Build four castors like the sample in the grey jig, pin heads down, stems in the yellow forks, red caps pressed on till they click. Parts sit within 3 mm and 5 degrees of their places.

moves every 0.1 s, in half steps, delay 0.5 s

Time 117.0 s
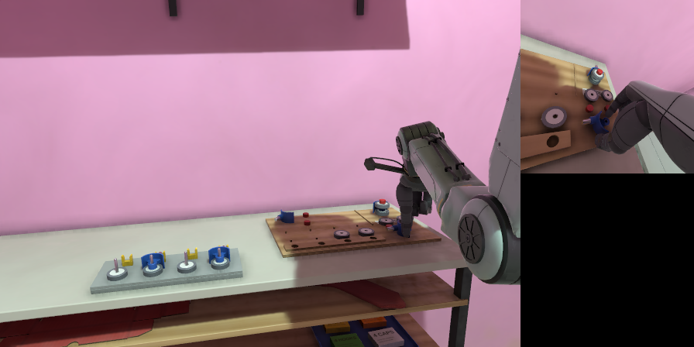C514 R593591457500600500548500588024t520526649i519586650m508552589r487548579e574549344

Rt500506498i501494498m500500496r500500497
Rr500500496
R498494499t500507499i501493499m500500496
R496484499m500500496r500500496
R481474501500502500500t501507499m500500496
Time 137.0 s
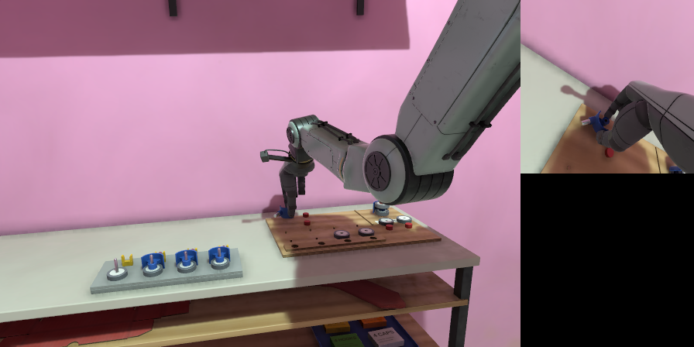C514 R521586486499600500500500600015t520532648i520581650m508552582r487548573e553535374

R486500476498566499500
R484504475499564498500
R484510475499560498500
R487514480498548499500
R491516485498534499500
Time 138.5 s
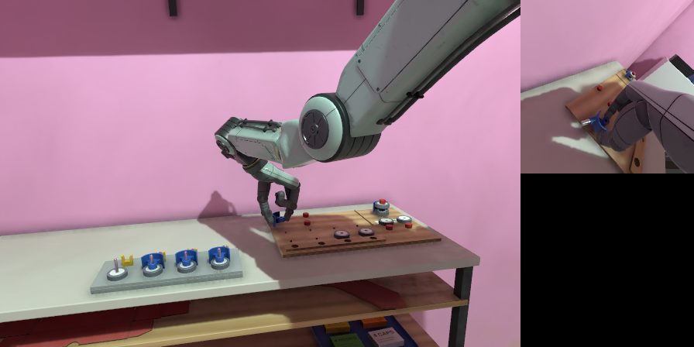C514 R512588473500600500591500540016t520532649i520581650m508553578r487550569e532520384

R501508496512504503500
R501508498510502503500
R501510498506502502500
R500508500
R500506500
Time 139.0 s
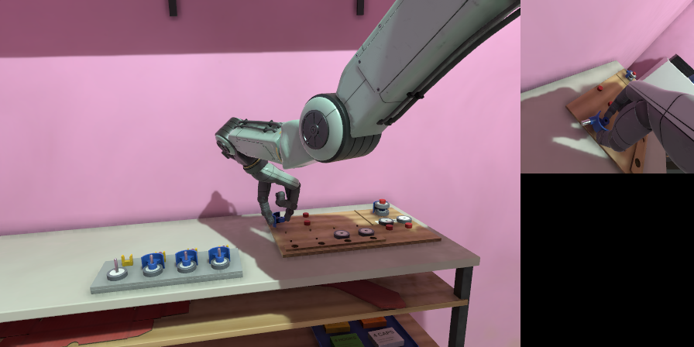C514 R513589473499600503592500539016t520532649i520581650m508553578r487550569e533522383

hold
hold
Rt500503500i500497500
Rt499500500i500499500
Rt500499500i500501500
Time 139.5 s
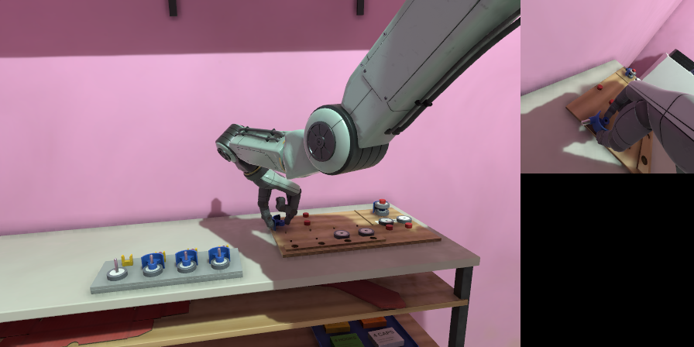C514 R513591473498600509593499538016t520532648i520581650m508553578r487550569e533524381

hold
Rt500499500i500501500
Rt500498500i500501500
Rt501495500i500505500m500500501r500500501
Rt500494500m500499505r500499505
Rm500499508r500499507
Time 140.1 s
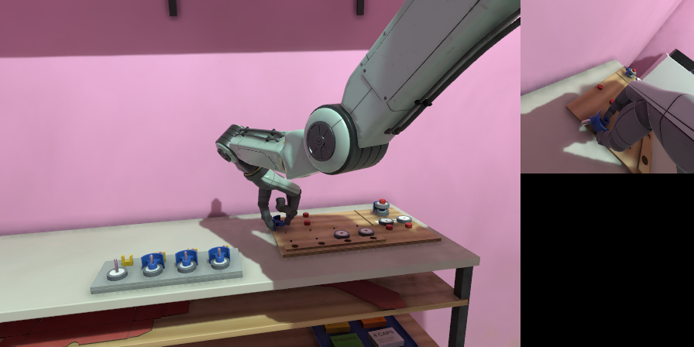C514 R513591473498600509593499538018t519531649i520582650m508553578r487550569e533524381

Rm500499508r500499507
Ri499501500m500500506r500500505
Rr500500503
R500492500r500500502
R500480500m500500501
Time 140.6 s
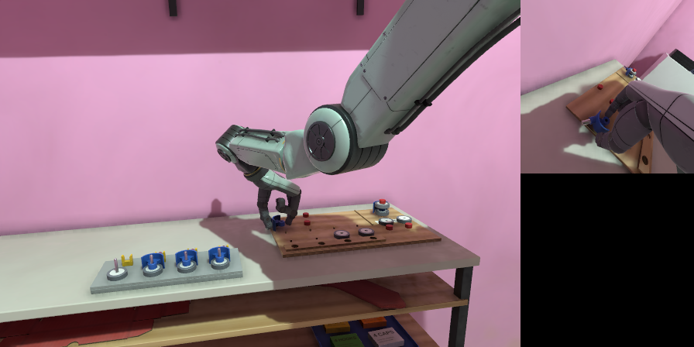C514 R513592473498600509593499538024t520526649i520587650m508553580r487549571e533524381

R500474500500496500500
R502472499500486500500
R502478501498472499500
R500488500498458499500
R500496500498446499500
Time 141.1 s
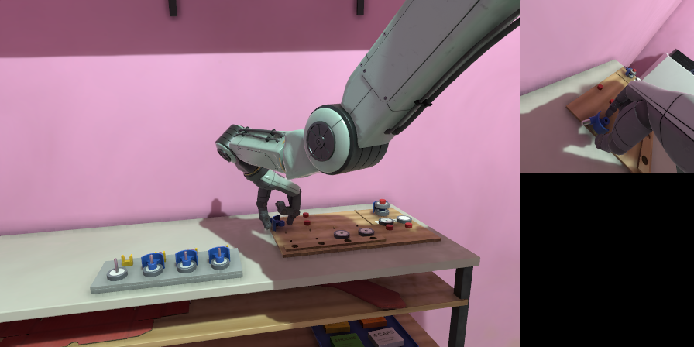C514 R512590473498600509593499538027t519524649i519589650m508552589r487549579e533524380

R502498501500440500500
R502498501500438500500
R500498500501438498500
R499498502501438498500
R499498502498438499500
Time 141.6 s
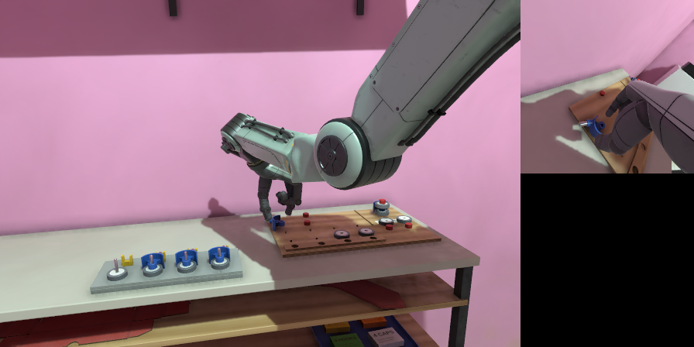C514 R513585473496600506580499560027t519524649i519589650m508552589r487549579e540532373

R499498502498438499500
R502498501500438500500
R502498501500438500500
R500498500500438500500
R500498500501440498500
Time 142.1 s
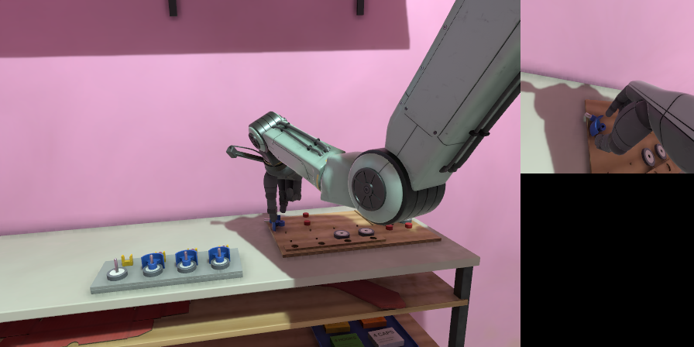C514 R513584473495600502532499595027t519524649i519589650m508552589r487549579e550540365

R499498502501440498500
R499498502500440500500
R499498502500440500500
R500500500500438500500
R499498502500436500500
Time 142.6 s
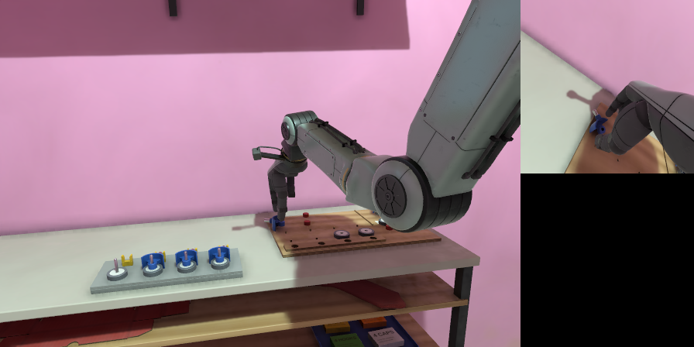C514 R513584473496600499479500598027t519524649i519589650m508552589r487549579e555541365

R499498502501436498500
R499498502501438498500
R499500502500440500500
R501500502500442500500
R499500502500450500500
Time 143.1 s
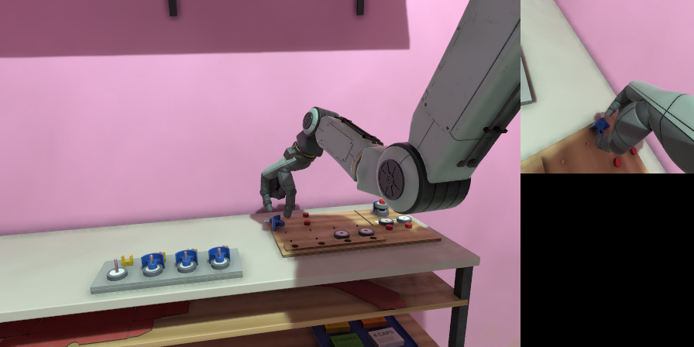C514 R512583473498600499428499570027t519524649i519589650m508552589r487549579e559537374

R498498501500468500500
R500500500500482500500
R500500500500492500500
R500500500500496500500
hold
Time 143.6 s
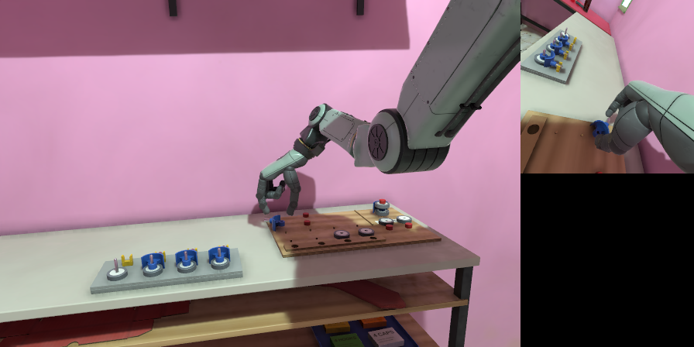C514 R512583474500600500401500513027t519524649i519589650m508552589r487549579e559523392

hold
R500510500
R500522500
R500530500
R500530500
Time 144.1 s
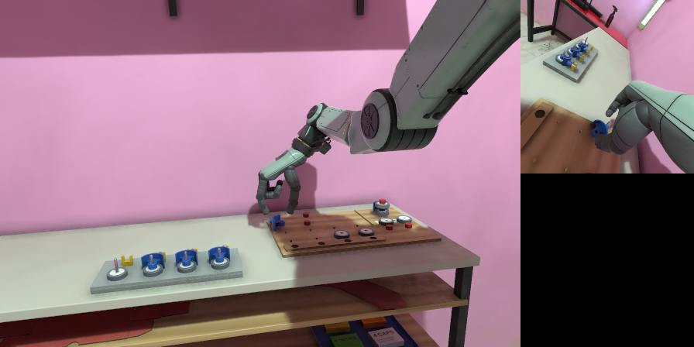C514 R512583474500600500400500500027t519524649i519589650m508552589r487549579e558519395

R500524500
R500514500
hold
hold
hold
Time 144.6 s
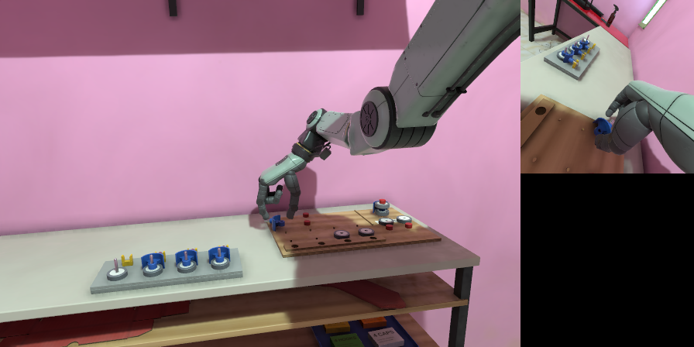C514 R512588474500600500400500500027t519524649i519589650m508552589r487549579e558518397

Rt500502500i500498500
Rt500505500i500495500
Rt500505500
Rt500505500i501495500
Rt500504500i501495500
Rt500504500i501495500
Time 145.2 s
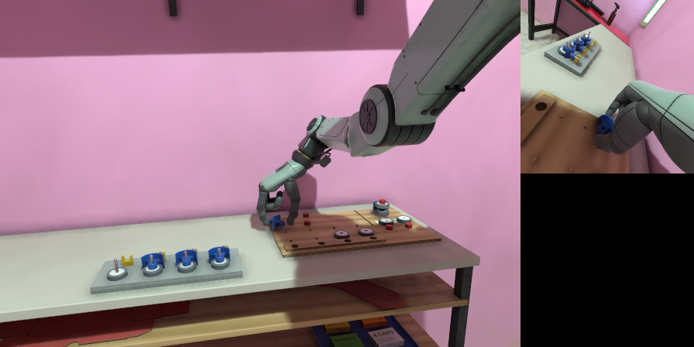C514 R512591475500600500400500500027t519524649i519589650m508552589r487549579e558518397

Rt500504500i500495500
Rt500503499i500497499
Rt500506498i500494498m500500497r500500497
Ri501494498m500500496r500500496
R500498500t501507499i501493499
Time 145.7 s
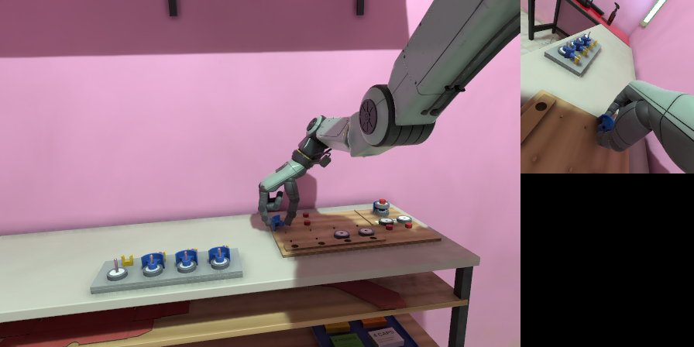C514 R512591474500600500400500500017t520531649i520582650m508552589r487549579e558518397

R501488498m500500496r500500497
R497472497m500500496r500500497
R484450490t500507499m500500496r500500497
R468434479500502500500m500500496r500500497
R448444463500512500500
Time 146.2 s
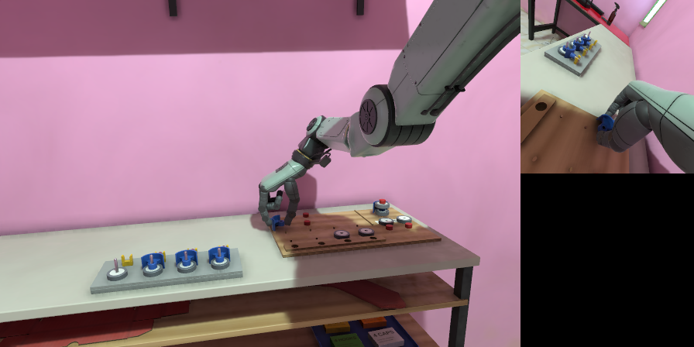C514 R512591475500600500400500500016t519531648i520581650m508552586r487549576e558518397

R429462455500520500500m500501497r500501498
R413478444498526499500
R403488437498532499500
R398496432500538500500r499502499
R395500429500542500500
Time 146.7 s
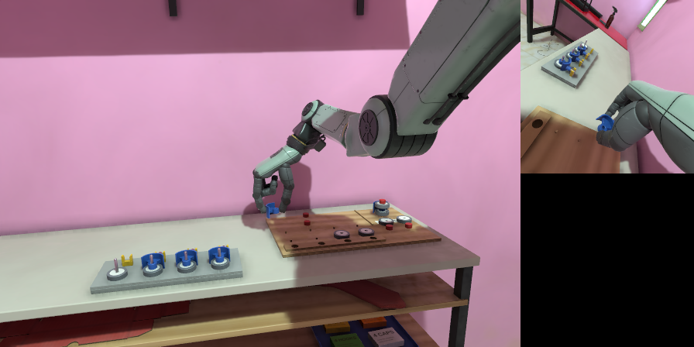C514 R507579471500600500400500502015t519532649i520581650m508552580r487549572e557522393

R395500429499544502500
R396500431501546502500
R396500431502546501500
R396500431500544500500
R394500431499542502500
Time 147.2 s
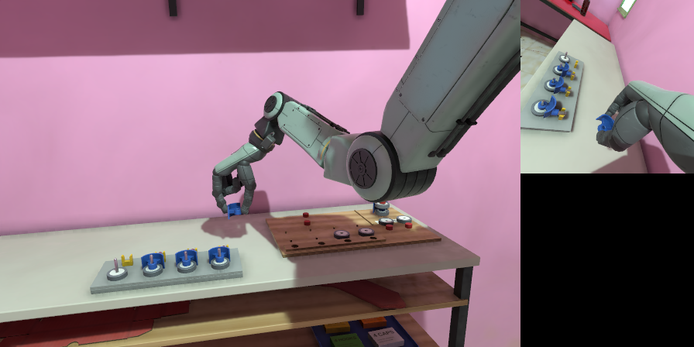C514 R482575455501600500405501532016t519532649i520581650m508553578r486551570e548534375

R394500431499540502500
R399502434500536500500
R407506438502530501500
R423510449501522502500
R448516463499514502500
